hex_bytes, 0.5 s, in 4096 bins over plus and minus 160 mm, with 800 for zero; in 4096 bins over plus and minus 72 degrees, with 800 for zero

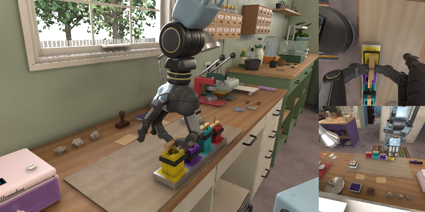R 43 297 563, -4 100 4, -79 -5 61, 9, tips 0 -18 157, 30 95 177, 0 14 160, -30 94 176. Camera 415, 0 32 95, 100 -1 0

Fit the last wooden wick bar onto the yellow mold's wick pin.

7FF8028ED7FD80E801FFF800800800800800800800800800800800800
